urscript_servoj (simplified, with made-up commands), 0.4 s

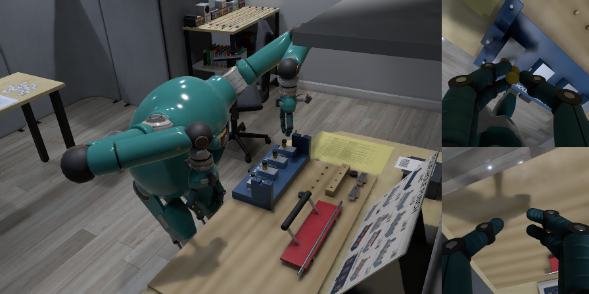R joints 123 113 -76 132 114 -94 -25, 349 -344 144, -1 0 -100, 30 95 -1, 28, tips 0 -23 145, 12 22 146, -12 21 146. L joints 146 76 -94 130 -62 81 26, 370 143 153, 1 -1 -100, 58 -82 1, 7, tips 0 12 145, 12 -12 147, -12 -12 146. Torso joints 371. Base. Camera 886 -1003 852, -50 70 -52, 84 54 -7
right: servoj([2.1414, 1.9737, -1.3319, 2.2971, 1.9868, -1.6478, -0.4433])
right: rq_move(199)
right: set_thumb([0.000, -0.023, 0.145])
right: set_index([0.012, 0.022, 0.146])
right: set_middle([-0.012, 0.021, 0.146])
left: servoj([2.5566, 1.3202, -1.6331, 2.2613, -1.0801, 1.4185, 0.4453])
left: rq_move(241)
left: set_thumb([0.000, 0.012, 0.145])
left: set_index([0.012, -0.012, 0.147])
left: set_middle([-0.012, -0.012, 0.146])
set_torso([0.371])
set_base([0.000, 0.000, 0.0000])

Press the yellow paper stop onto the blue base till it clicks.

right: servoj([2.1395, 1.9724, -1.3337, 2.2964, 1.9842, -1.6466, -0.4438])
right: rq_move(198)
right: set_middle([-0.012, 0.022, 0.146])
left: servoj([2.4813, 1.4902, -1.6292, 2.5091, -1.1578, 1.3753, 0.0862])
left: rq_move(255)
left: set_thumb([0.000, 0.003, 0.141])
left: set_index([0.012, -0.005, 0.144])
left: set_middle([-0.012, -0.005, 0.143])
